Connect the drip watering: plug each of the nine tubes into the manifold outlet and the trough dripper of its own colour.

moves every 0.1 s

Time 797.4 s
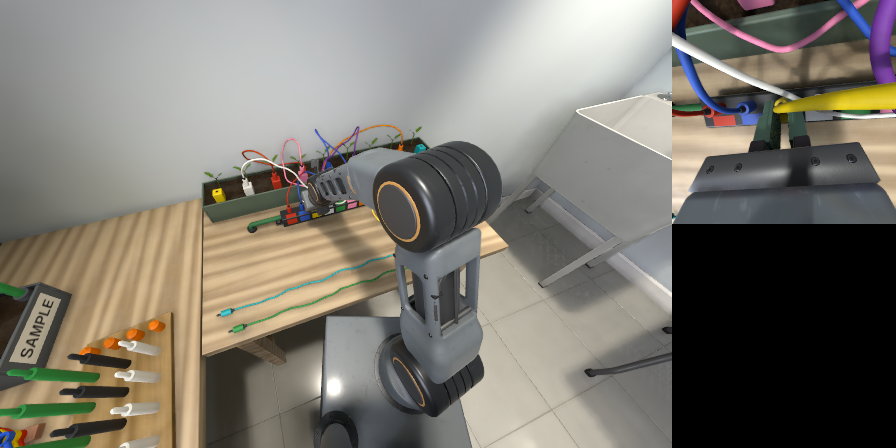C553 R484641376479587546592502538013e526546294 E501553

R500499499499500500500
R500497499
hold
hold
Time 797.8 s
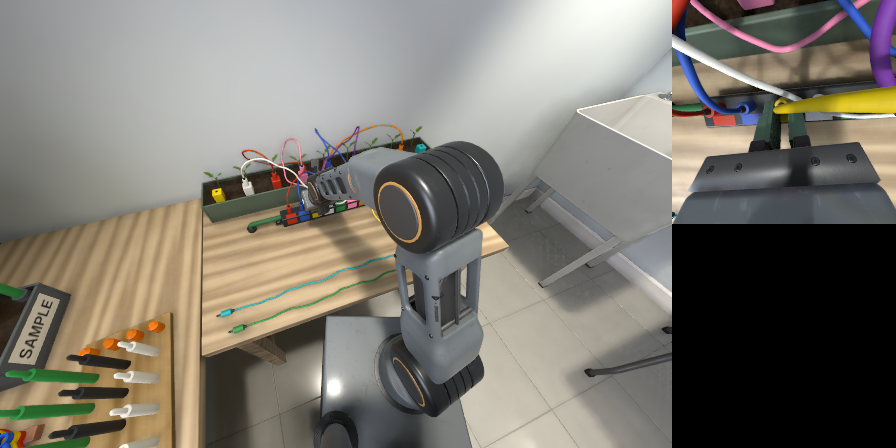C553 R484641375479587545592503538013e527546293 E501553

R500497499500500500519
hold
hold
hold
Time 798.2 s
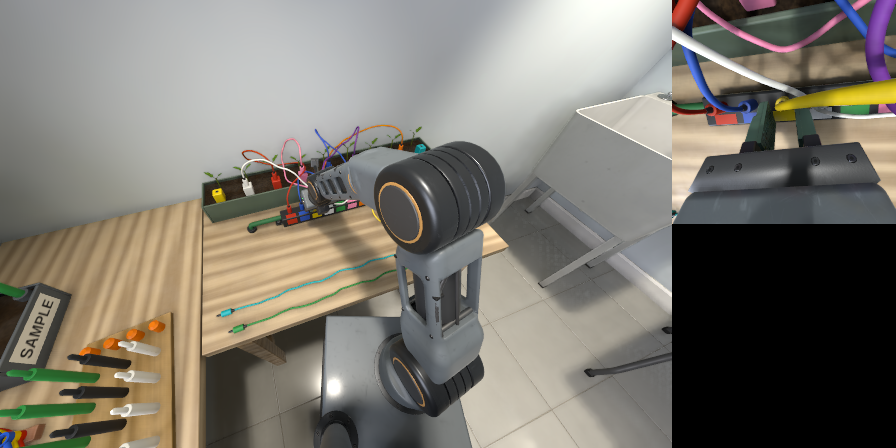C553 R484640375479587545592502538031e527546293 E501553

hold
hold
R502497497
R505490492
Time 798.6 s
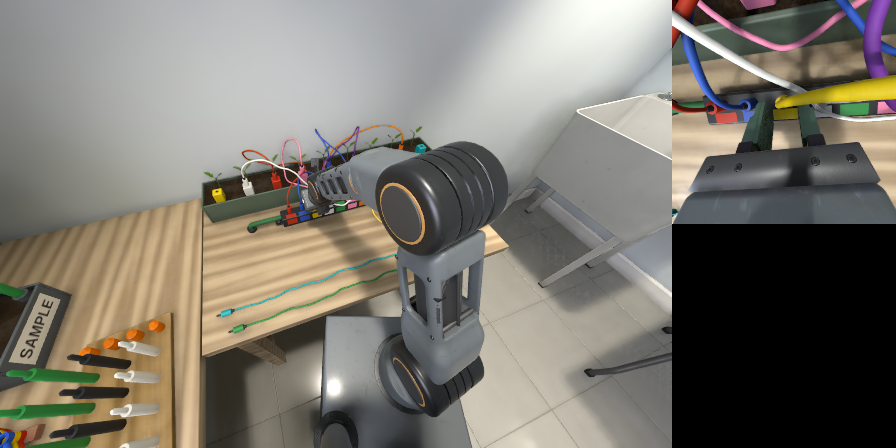C553 R485640375479587545592502538032e527545293 E501553

R508482485500499499500
R510475480499498497500
R512470476496495493500
R515467473494492489500
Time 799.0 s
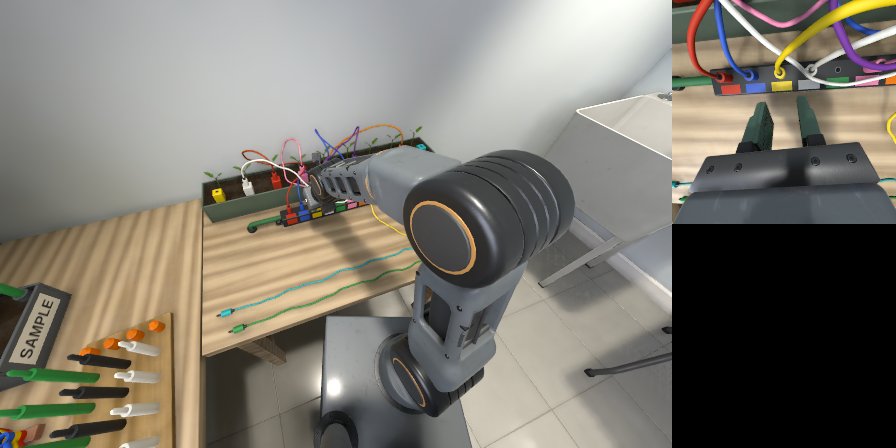C553 R489629366483590541590498543032e532541283 E501553

R517466471493489486500
R519465471493488485500
R524469475492489484500
R533475481492489484500
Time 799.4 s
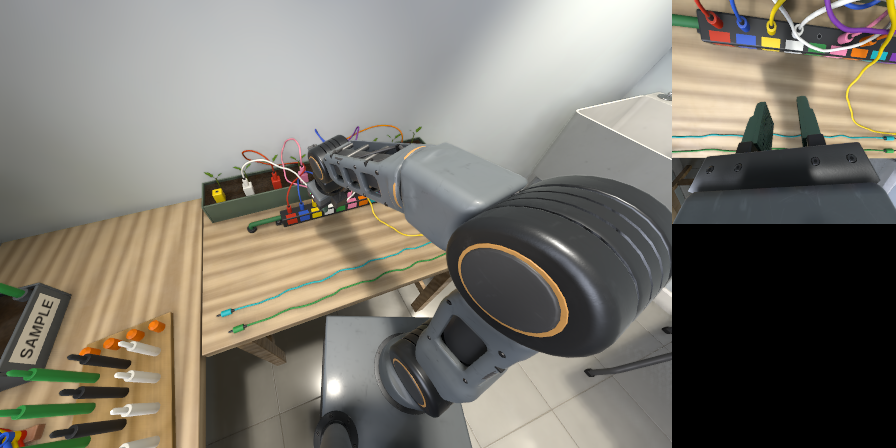C553 R498615355497595530580484557032e538538271 E501553

R541482488492489484500
R545487493493489485500
R547492497493489485500
R548495499492489485500
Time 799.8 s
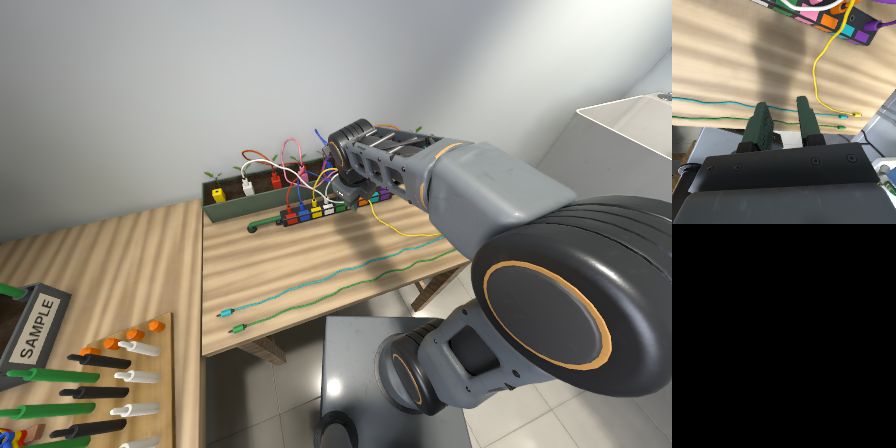C553 R517610352513597521566476571032e541538266 E501553

R549496501492489484500
R549497503493489484500
R548499504493489484500
R548501505492489484500
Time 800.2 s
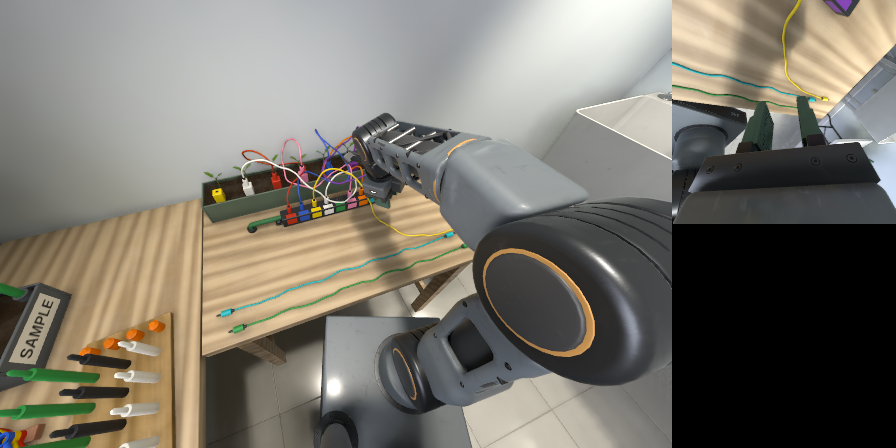C553 R537609353531594514548472583032e542538267 E501553

R547501506492489484500
R547502507493489484500
R547503507493489484538
R547504507493489484500
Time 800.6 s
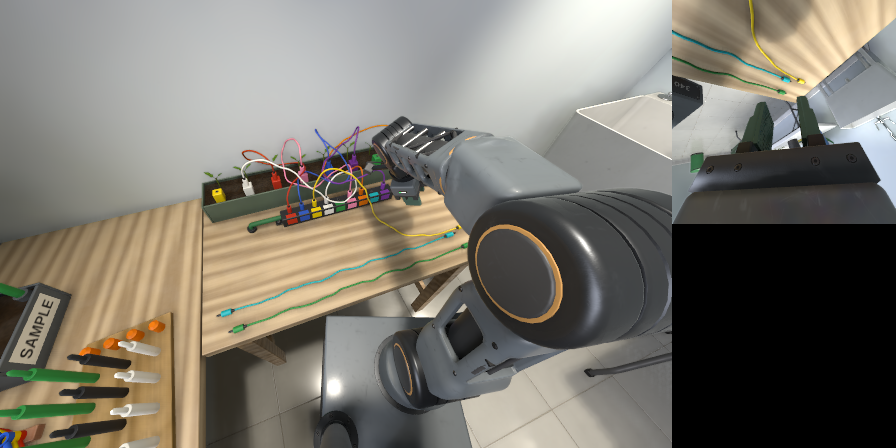C553 R556610355549587511528473592032e542538270 E501553

R546505507493489484500
R545507508493489484500
R544509508493489485500
R544512508493488485500
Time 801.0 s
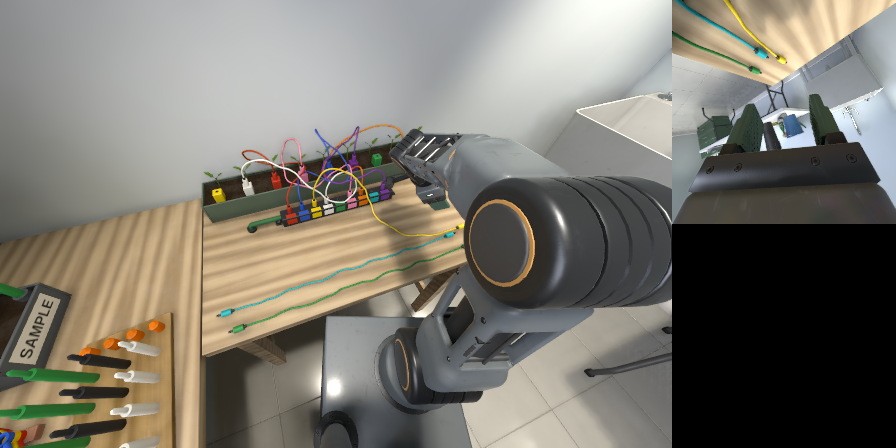C553 R572613358563577511510478597058e543539275 E501553

R543515507493488484500
R541519507493489484500
R536522508492489484500
R528523507493489485500
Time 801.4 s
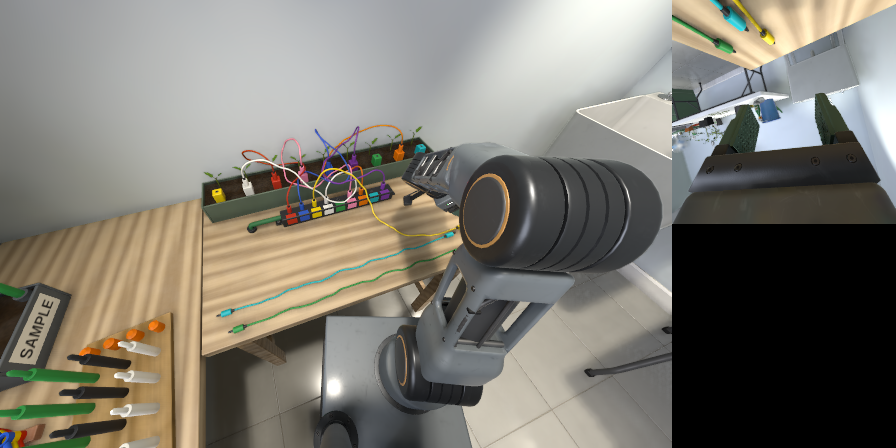C553 R590621361577562515488490599070e545540283 E501553

R520523506493489486500
R513521505494490487500
R508515503496493491500
R503507501
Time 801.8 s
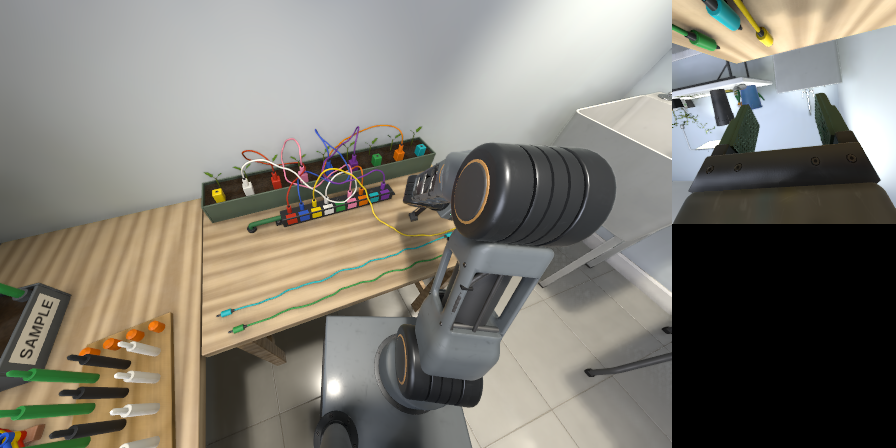C553 R595628362584551521476500597070e546543291 E501553

R500502500500499499500
hold
hold
R510508500500497500460
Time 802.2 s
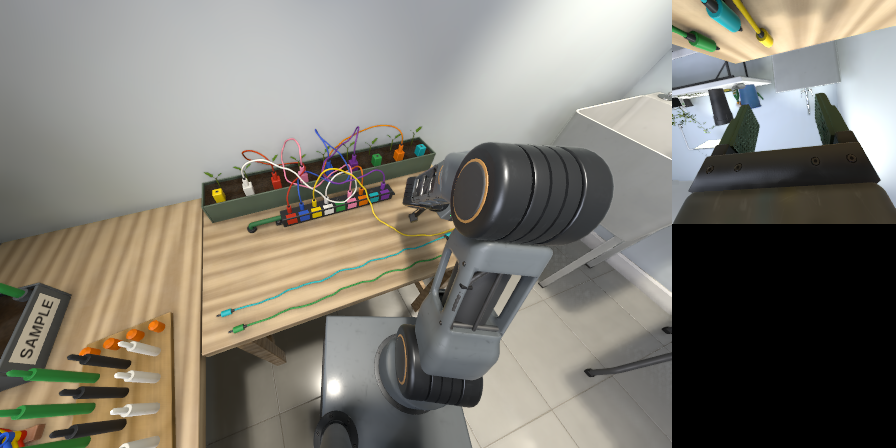C553 R595628362584550522475500597070e546543292 E501553

R519517499500495500460
R522526498500493500460
R517531499500493499500
R512533500500493499460
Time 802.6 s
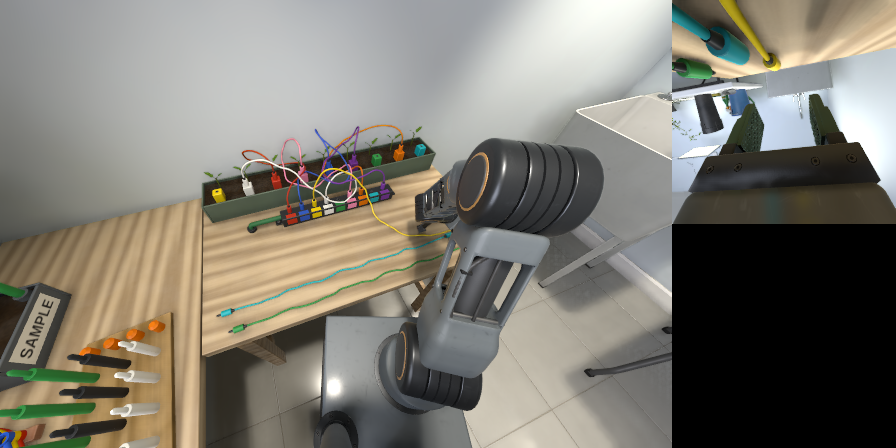C553 R603640362582550529466500594053e551546297 E501553

R508531500500493500465
R504525499
R501520500
R500511500
